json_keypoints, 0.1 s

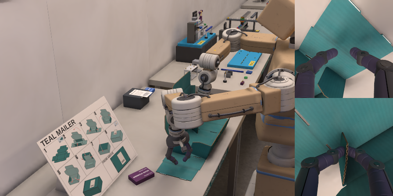R 412 -92 858, 16 11 -98, 56 81 18, 0, tips 0 -5 144, 0 8 146. L 373 226 847, -2 -22 -98, 73 66 -16, 20, tips 0 19 146, 0 -18 147. Base. Camera -67 1374 1662, 41 -82 -40, -90 -44 -3
{"right": {"points": [393.1, -104.7, 975.3, 406.3, -100.0, 855.7, 417.5, -83.7, 859.3], "thumb": [0.0, -4.6, 143.9], "index": [0.0, 7.8, 146.1]}, "left": {"points": [374.7, 252.1, 963.9, 387.4, 239.4, 843.6, 358.0, 212.9, 849.9], "thumb": [0.0, 18.5, 146.1], "index": [0.0, -18.1, 146.7]}, "base": [0.0, 0.0, 0.000]}

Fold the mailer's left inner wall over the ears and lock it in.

{"right": {"points": [394.1, -106.1, 966.8, 406.2, -101.6, 847.0, 417.4, -85.4, 850.5], "thumb": [0.0, 17.2, 131.4], "index": [0.0, -26.8, 123.0]}, "left": {"points": [376.5, 258.2, 964.4, 389.9, 252.9, 843.6, 357.1, 230.3, 847.5], "thumb": [0.0, 18.6, 146.5], "index": [0.0, -17.9, 146.7]}}
